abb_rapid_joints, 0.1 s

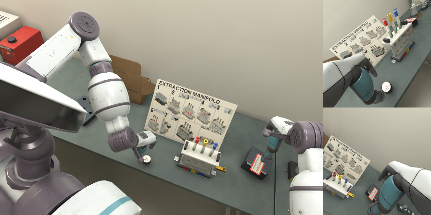R joints 83 78 -46 115 82 -73 18, 636 -404 417, 0 0 -100, 95 31 0, 59, tips 22 3 153, 21 113 155, 9 54 93. L joints 116 23 -129 135 30 -81 125, 481 -8 108, 3 1 -100, -100 6 -3, 35, tips 21 -20 153, 21 -96 155, 9 -54 92. Torso joints 503. Camera 39 -313 1063, 56 33 -76, 61 -78 11
T_ROB_R: MoveAbsJ [83.2,78.1,-46.0,115.4,81.7,-73.2,17.6], vmax, fine, tool0;
T_ROB_R: g_MoveTo 59.5;
T_ROB_R: Set_thumb [21.6,3.5,153.3];
T_ROB_R: Set_index [21.3,112.6,154.7];
T_ROB_R: Set_middle [8.6,54.0,92.6];
T_ROB_L: MoveAbsJ [115.5,22.9,-129.1,135.2,30.3,-80.9,125.1], vmax, fine, tool0;
T_ROB_L: g_MoveTo 35.1;
T_ROB_L: Set_thumb [21.3,-19.7,153.3];
T_ROB_L: Set_index [21.3,-95.9,155.0];
T_ROB_L: Set_middle [9.0,-54.4,92.4];
Set_torso [503.0];

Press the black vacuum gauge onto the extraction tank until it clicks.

T_ROB_R: MoveAbsJ [83.1,78.1,-46.1,115.4,81.7,-73.2,17.6], vmax, fine, tool0;
T_ROB_R: g_MoveTo 59.2;
T_ROB_R: Set_thumb [21.7,3.3,153.3];
T_ROB_R: Set_middle [8.6,54.4,92.4];
T_ROB_L: MoveAbsJ [111.7,25.1,-128.6,134.6,26.5,-81.0,122.0], vmax, fine, tool0;
T_ROB_L: g_MoveTo 35.3;
T_ROB_L: Set_thumb [21.4,-19.4,153.3];
T_ROB_L: Set_index [21.7,-95.6,154.9];
T_ROB_L: Set_middle [9.0,-54.4,92.5];
